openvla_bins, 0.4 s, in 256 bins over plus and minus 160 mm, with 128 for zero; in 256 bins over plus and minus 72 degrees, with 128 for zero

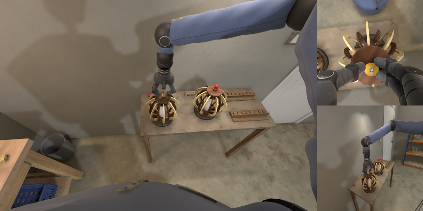R 28 -64 807, 0 60 80, -99 -8 6, 19, tips 0 -21 175, 15 17 176, -15 23 177. Base. Head 8 53. Camera 865, 0 -60 -80

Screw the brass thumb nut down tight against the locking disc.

128 128 128 128 128 128 34 128 112 134 128 137 131 128 143 133 128 128 128 128 128
